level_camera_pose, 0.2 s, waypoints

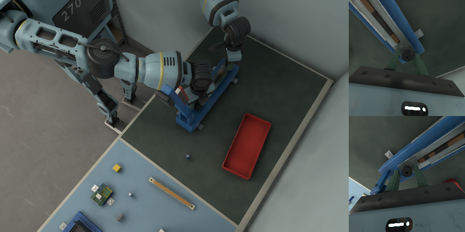R 53 967 448, -3 100 -5, 86 5 51, 37. L 195 969 637, 1 100 -1, -8 1 100, 37. Base. Camera 1055, -3 92 38, 100 4 0
R513742362497600495586505551037 L549742409501600499492501600037 B500500500

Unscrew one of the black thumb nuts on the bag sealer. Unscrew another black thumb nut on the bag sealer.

R513742362497600495548506588000 L549742409501600499442501581000 B500501500
